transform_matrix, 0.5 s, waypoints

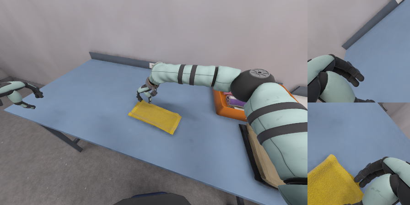R 589 -6 891, -7 -11 -99, 50 85 -13, 42, tips 13 12 105, 18 67 105, 4 67 105. L 500 403 1013, 18 0 -98, -98 1 -18, 36, tips 13 -15 105, 17 -63 105, 3 -63 105. Base. Head -6 34. Camera 190 -7 1297, 68 -8 -72, -10 -100 2
right matrix: -0.861 0.505 -0.066 0.589 0.509 0.854 -0.110 -0.006 0.001 -0.129 -0.992 0.891; gripper: 0.042; thumb: 0.013 0.012 0.105; index: 0.018 0.067 0.105; middle: 0.004 0.067 0.105
left matrix: -0.009 -0.984 0.176 0.500 -1.000 0.009 -0.002 0.403 0.000 -0.176 -0.984 1.013; gripper: 0.036; thumb: 0.013 -0.015 0.105; index: 0.017 -0.063 0.105; middle: 0.003 -0.063 0.105
base: 0.000 0.000 0.000
head: -0.098 0.601

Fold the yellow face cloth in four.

right matrix: -0.862 0.504 -0.061 0.607 0.508 0.855 -0.109 0.052 -0.002 -0.125 -0.992 0.838
left matrix: -0.010 -0.984 0.176 0.500 -1.000 0.010 -0.003 0.403 0.001 -0.176 -0.984 1.012; index: 0.017 -0.064 0.105
